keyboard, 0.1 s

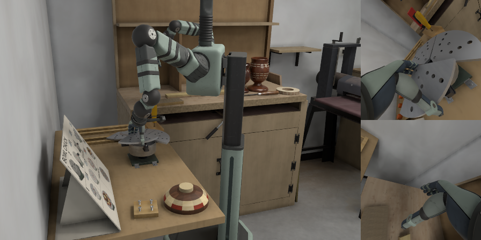R -167 328 2054, 0 100 2, -93 -1 36, 81, tips 13 -10 103, 18 89 104, 3 90 105, -11 90 102. L -176 531 1333, -4 100 8, 40 9 -91, 81, tips 14 20 98, 18 -98 100, 4 -97 102, -11 -93 100. Base. Camera 654, 0 32 95, 100 -1 0

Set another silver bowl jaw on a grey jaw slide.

L> d10 f2 s1 e1
